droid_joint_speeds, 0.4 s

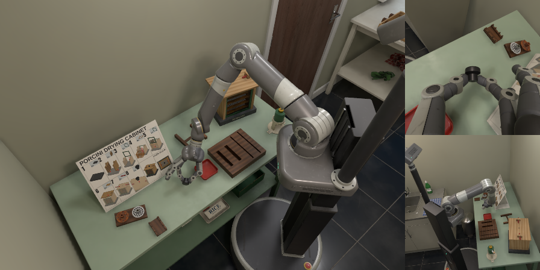R joints 44 66 30 108 28 25 -76, 565 28 82, 19 62 -76, 96 3 26, 15, tips 0 -20 175, 30 94 176, 0 18 177, -30 95 176. Torso joints 981. Base. Camera 372 781 1357, 9 -63 -77, -99 -12 -1

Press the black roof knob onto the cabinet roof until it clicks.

[0.04, 0.41, 0.07, -0.34, -0.09, 0.43, -0.09, 1.00, 0.000, 0.000, 0.000, 0.000, 0.000, 0.000, 0.000, 0.000, 0.000, 0.000, 0.000, 0.000, 0.000, 0.000, 0.000, 0.000]
